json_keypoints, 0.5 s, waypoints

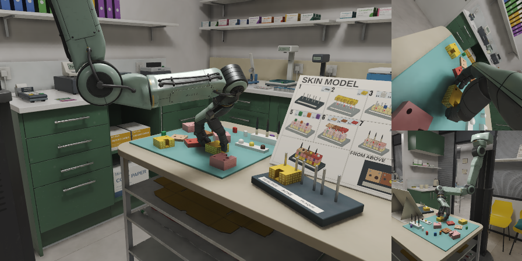R 520 -94 40, 34 -4 -94, 11 99 0, 66, tips 20 13 149, 30 99 150, 9 98 150, -13 48 80. Base. Camera -218 -681 347, 71 65 -27, 67 -74 1
{"arm": {"points": [479.6, -88.9, 152.7, 515.4, -136.4, 39.9, 525.0, -50.8, 39.8], "thumb": [19.8, 13.4, 148.9], "index": [30.3, 99.2, 150.2], "middle": [8.5, 98.0, 150.2], "ring": [-13.4, 48.5, 79.7]}, "base": [0.0, 0.0, 0.000]}

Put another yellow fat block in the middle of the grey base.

{"arm": {"points": [479.5, -88.9, 148.5, 516.2, -129.7, 35.8, 524.3, -57.6, 35.7], "thumb": [19.9, 20.5, 148.8], "index": [30.3, 90.7, 150.3], "middle": [8.5, 92.1, 150.3], "ring": [-13.4, 48.4, 79.2]}}
